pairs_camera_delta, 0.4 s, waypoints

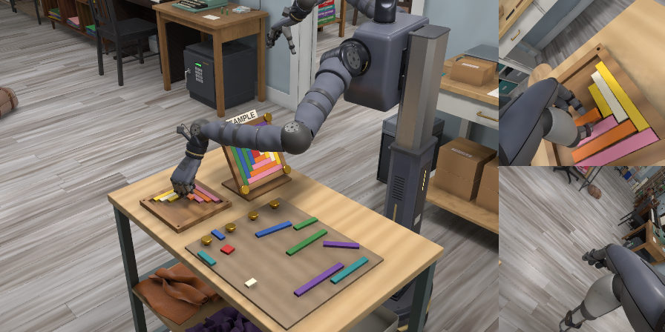R 120 -448 2047, 2 86 51, -76 -32 57, 96, tips 15 -12 123, 21 106 124, 4 106 125, -13 107 122, -28 104 102. L -200 89 1745, 17 78 61, 73 -52 46, 5, tips 15 -32 124, 16 -61 125, 6 -44 66, -10 -41 59, -22 -40 54. Base. Camera 992, -2 -86 -51

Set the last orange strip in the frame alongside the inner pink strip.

R: position x=+0 y=+0 z=+0 | L: position x=+2 y=+0 z=+1 rotation rx=+0.0 ry=+0.1 rz=+0.0 grip=-5 thumb thumb_x=+1 thumb_y=-5 thumb_z=-1 index index_x=+0 index_y=+4 index_z=-1 middle middle_x=+0 middle_y=+0 middle_z=+0 ring ring_x=+0 ring_y=+0 ring_z=+0 little little_x=+0 little_y=+0 little_z=+0 | base forward=+0 left=+0 turn_left=+0.0
